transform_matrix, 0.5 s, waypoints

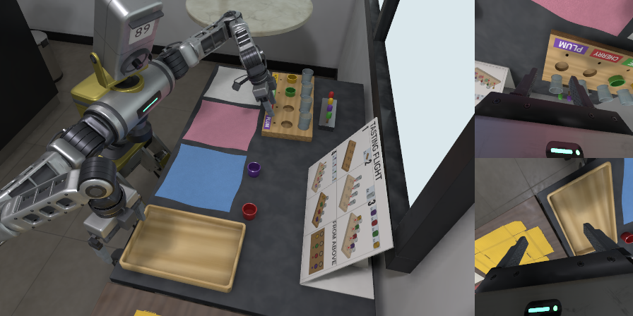R 305 -381 982, 0 0 -100, 0 100 0, 110. L 405 299 907, 39 13 -91, -29 96 1, 62. Base. Camera 697 -627 1665, -28 62 -73, 90 43 1
right matrix: -1.000 0.000 0.001 0.305 0.000 1.000 -0.001 -0.381 -0.001 -0.001 -1.000 0.982; gripper: 0.110
left matrix: -0.876 -0.286 0.388 0.405 -0.257 0.958 0.126 0.299 -0.408 0.011 -0.913 0.907; gripper: 0.062
base: 0.000 0.000 0.000

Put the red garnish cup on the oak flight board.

right matrix: -1.000 0.000 0.001 0.305 0.000 1.000 0.000 -0.381 -0.001 0.000 -1.000 0.982
left matrix: -0.942 -0.073 0.329 0.439 -0.067 0.997 0.029 0.098 -0.330 0.006 -0.944 0.902
